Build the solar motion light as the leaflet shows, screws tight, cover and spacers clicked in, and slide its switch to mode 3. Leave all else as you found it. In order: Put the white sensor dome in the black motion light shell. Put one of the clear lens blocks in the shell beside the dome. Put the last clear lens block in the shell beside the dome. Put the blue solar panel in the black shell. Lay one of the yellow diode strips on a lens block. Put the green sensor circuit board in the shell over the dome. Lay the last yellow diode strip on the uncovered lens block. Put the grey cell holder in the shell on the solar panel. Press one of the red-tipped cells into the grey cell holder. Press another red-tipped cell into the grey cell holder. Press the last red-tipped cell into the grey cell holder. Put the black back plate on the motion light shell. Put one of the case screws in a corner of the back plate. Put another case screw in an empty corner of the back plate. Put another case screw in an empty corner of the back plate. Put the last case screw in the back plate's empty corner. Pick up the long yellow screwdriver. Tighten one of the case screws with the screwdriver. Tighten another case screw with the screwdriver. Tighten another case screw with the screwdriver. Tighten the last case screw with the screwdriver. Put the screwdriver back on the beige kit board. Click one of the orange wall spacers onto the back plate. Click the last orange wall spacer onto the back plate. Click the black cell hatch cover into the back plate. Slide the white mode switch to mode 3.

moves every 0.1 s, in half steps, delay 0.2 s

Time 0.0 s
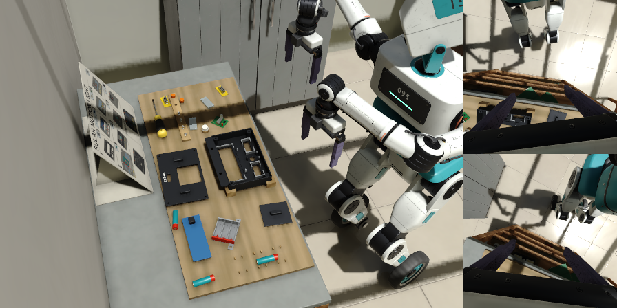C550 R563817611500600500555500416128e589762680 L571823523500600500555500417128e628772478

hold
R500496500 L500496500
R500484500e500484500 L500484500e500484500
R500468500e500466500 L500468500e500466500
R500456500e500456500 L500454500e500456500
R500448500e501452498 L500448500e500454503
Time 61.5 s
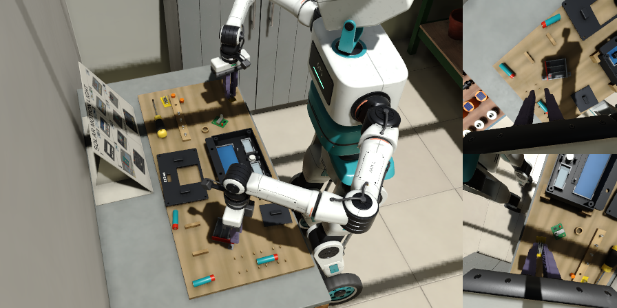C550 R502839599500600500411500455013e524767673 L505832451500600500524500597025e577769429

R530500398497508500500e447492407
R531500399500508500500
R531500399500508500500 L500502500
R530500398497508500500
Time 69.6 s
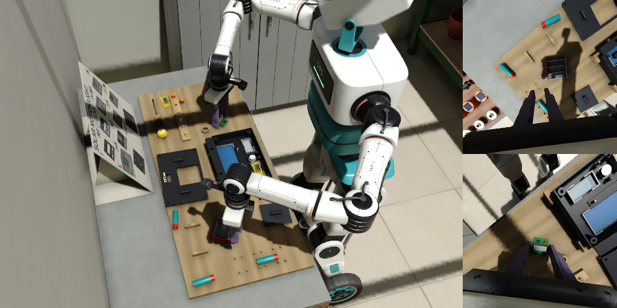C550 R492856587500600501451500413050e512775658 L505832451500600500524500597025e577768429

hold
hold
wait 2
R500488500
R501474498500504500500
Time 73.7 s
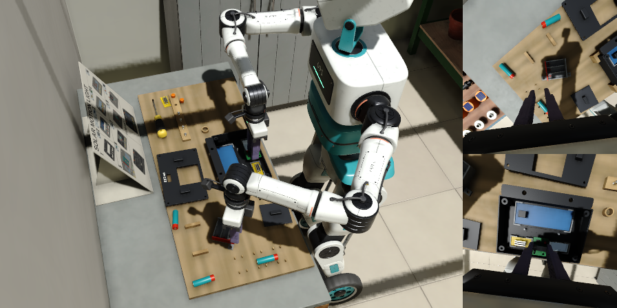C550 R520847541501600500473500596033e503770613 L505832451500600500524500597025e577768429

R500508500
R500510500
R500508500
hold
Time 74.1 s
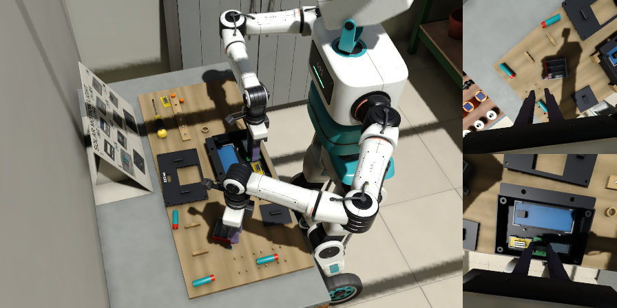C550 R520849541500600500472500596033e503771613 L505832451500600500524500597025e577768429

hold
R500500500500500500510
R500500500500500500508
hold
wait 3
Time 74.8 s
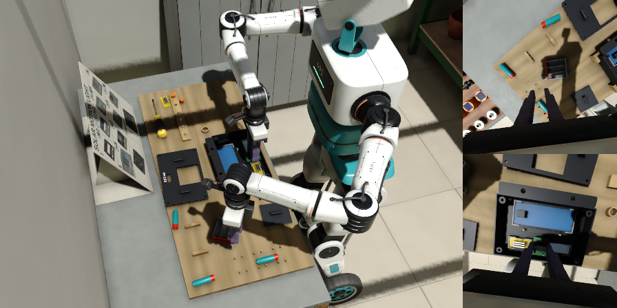C550 R520850541500600500472500596035e503771613 L505832451500600500524500597025e577768429

R500496500
R500486500
R497468503
R494446508
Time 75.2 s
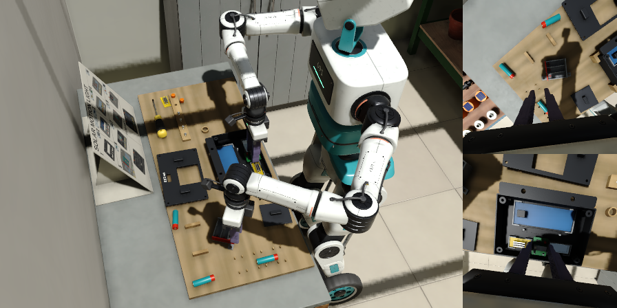C550 R520849541500600500472500596041e503771613 L505832451500600500524500597025e577768429

R480444518
R461460535500498500500
R444478552
R431492565500498500500
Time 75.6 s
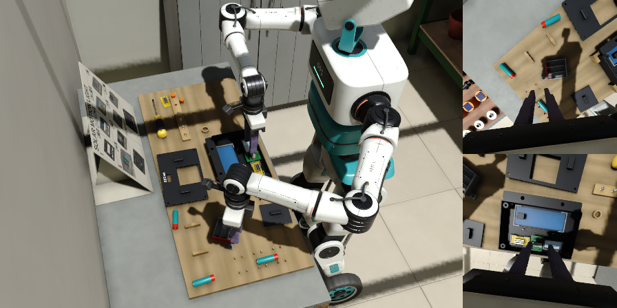C550 R517839544500600500472500596041e503766616 L505832451500600500524500597025e577768429

R424498570500496500505
R423500571
R423500571502496501500
R423502571
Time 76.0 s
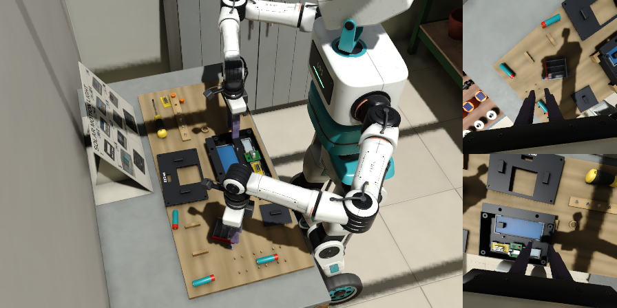C550 R501837558500600499470501595041e504765632 L505832451500600500524500597025e577768429

R423502571502498501500
R422500570500496500500
R422500570e513496534
R423500571502498501500
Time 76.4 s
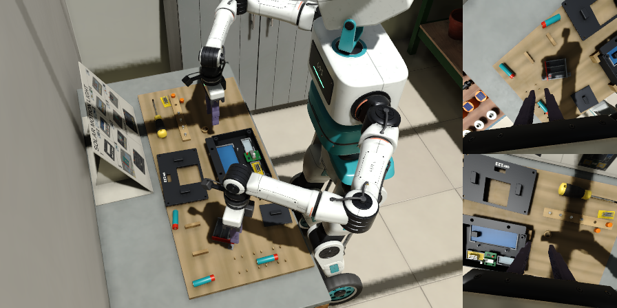C550 R484837574500600500468500595046e507766644 L505832451500600500524500597025e577768429

R423498571502496501500
R423500571
R423502571502498501500
R422502570502496501500
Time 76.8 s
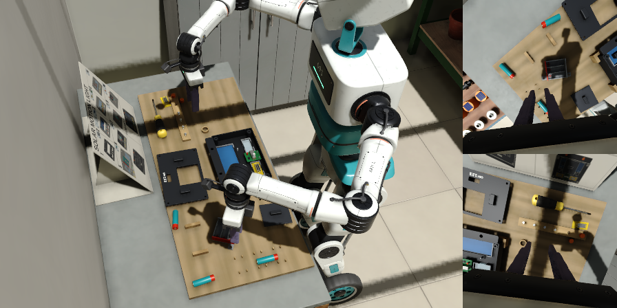C550 R466837590501600500465500594046e509766651 L505832451500600500524500597025e577768429

R423512569
R428532565500496503500
R439548556
R454556540502498501500
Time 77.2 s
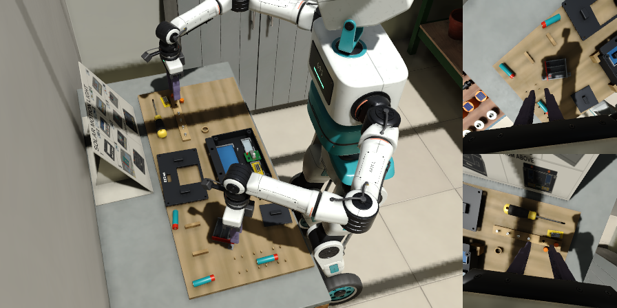C550 R449839605501600500463500593046e509768651 L505832451500600500524500597025e577768429

R472548521
R489532507
R499516502
hold
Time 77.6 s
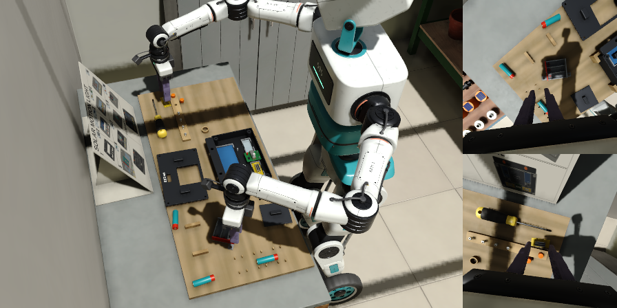C550 R441850613501600500462500592046e507773646 L505832451500600500524500597025e577768429

hold
R498500499
hold
hold
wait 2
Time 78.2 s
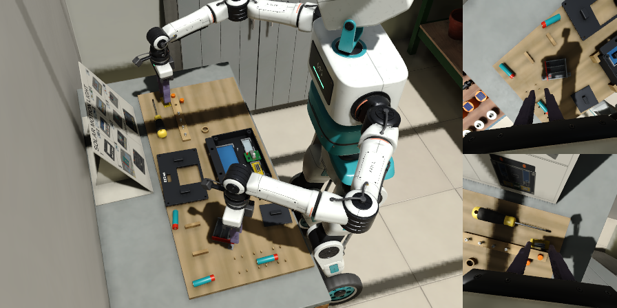C550 R441851613500600501462500592046e507774646 L505832451500600500524500597025e577768429

R498502499
R498508499
R500516500
R500520500
R500520500
R500514500
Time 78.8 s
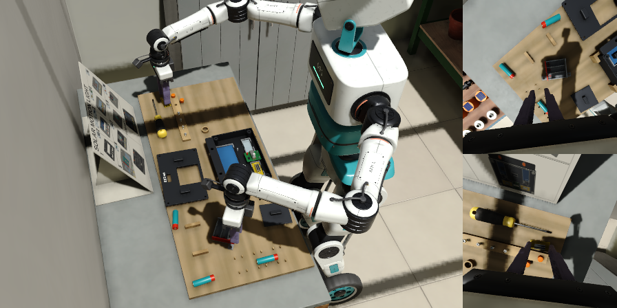C550 R441853613500600501462500592046e507775646 L505832451500600500524500597025e577768429

R500508500499500502500
hold
hold
hold
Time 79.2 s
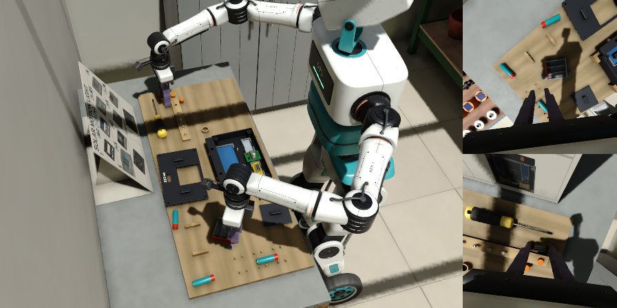C550 R441856613500600500462500592046e507777646 L505832451500600500524500597025e577768429

R500500500498500499478
hold
hold
hold
hold
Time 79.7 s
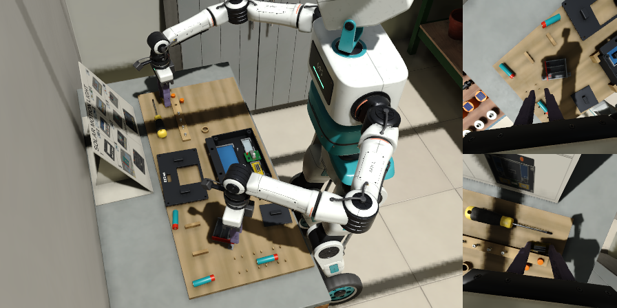C550 R441856613500600499462501592038e507777646 L505832451500600500524500597025e577768429

hold
R500500500500500500494
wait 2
R500488500
R505472497
R518446484
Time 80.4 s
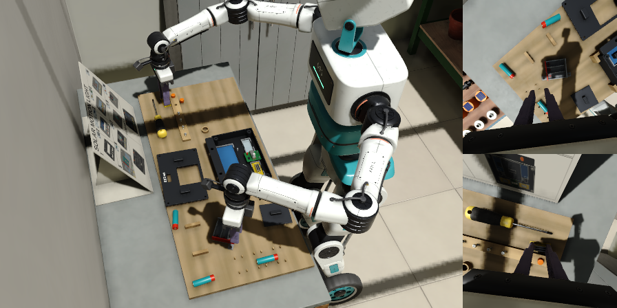C550 R441856613500600499462501592029e507777646 L505832451500600500524500597025e577768429

R534428471
R557434456501502498500
R575454443501504498500
R583478436e509482518
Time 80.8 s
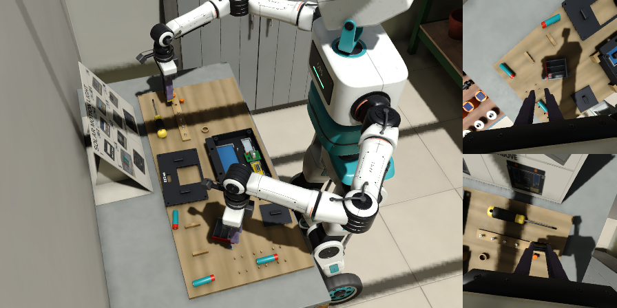C550 R446843608500600500462500593029e508772650 L505832451500600500524500597025e577768429

R584494432498504499500e505488509
R586502431e500496500
R586502431500504497500e496496492
R587502432500504497500
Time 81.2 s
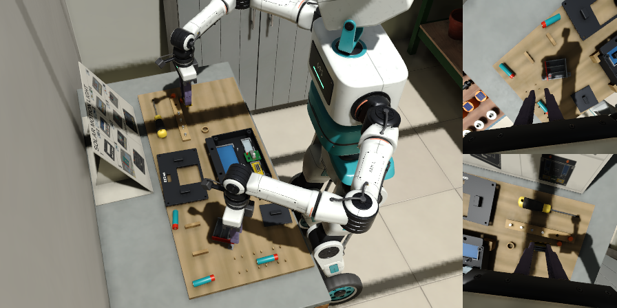C550 R465839594499600500465500594029e511767654 L505832451500600500524500597025e577769429

R586500433500504497500
R584500432498504499500
R584500432498504499500
R584500432
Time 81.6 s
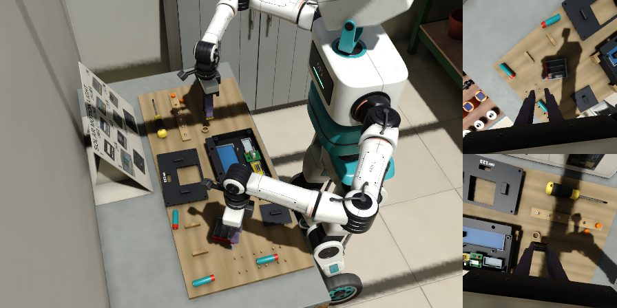C550 R484839579500600500468500595029e509767651 L505832451500600500524500597025e577769429

R584502432500504497500
R583510434
R581520437500504500500
R566532448
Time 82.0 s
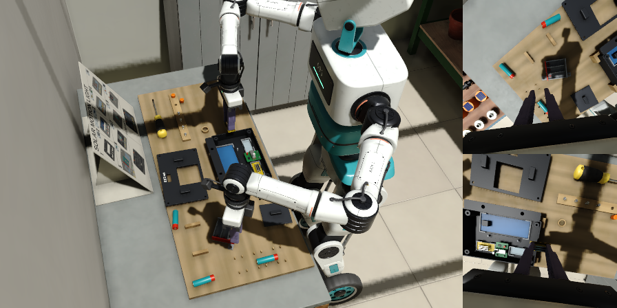C550 R503839564500600500470500596029e506767641 L505832451500600500524500597025e577769429

R547538461498502499500e493514455
R527532480
R509520492
hold
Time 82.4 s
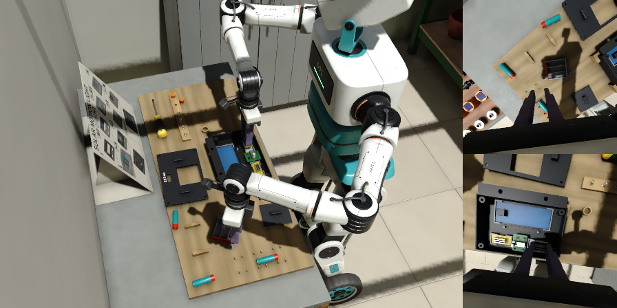C550 R516846554500600500472500596029e503769628 L505832451500600500524500597025e577768429

R500502500
hold
hold
R499500502
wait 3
